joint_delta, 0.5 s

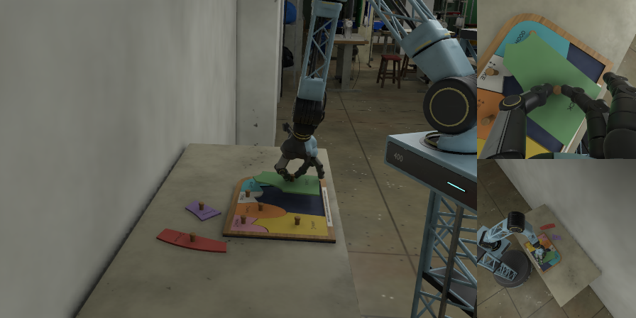R joints 65 38 10 138 56 -27 60, 273 -466 86, -7 -43 -90, -99 -5 10, 12, tips 0 -18 176, 30 94 176, 0 17 177, -30 95 177. Torso joints 580. Camera 941 917 681, -31 -89 -34, -95 32 1

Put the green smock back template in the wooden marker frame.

R494537556547433423584488t500514495i500500500m500481492r500500500
